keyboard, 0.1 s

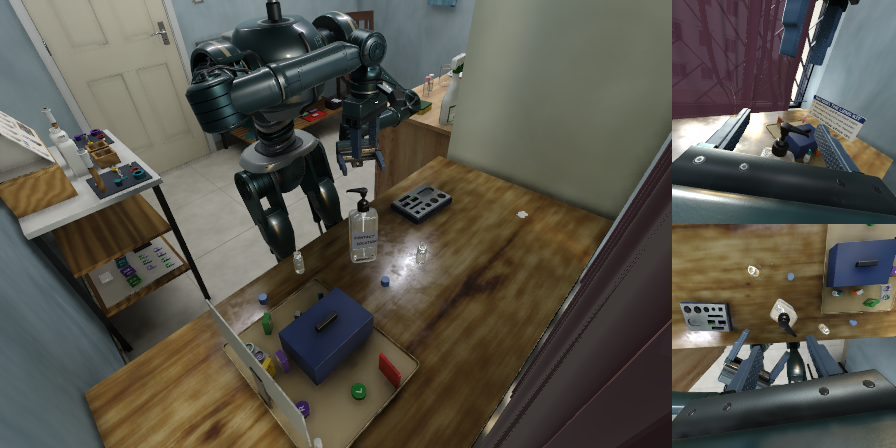R 50 377 718, 0 100 -1, -59 -1 -81, 60. L 50 469 777, 15 2 -99, -99 -1 -15, 89. Base. Camera 744, -3 65 76, 100 5 0

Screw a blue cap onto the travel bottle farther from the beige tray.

R> d4 f14 s9 q10 x3 L> d24 f1 s8 i1 q5 j1 x16
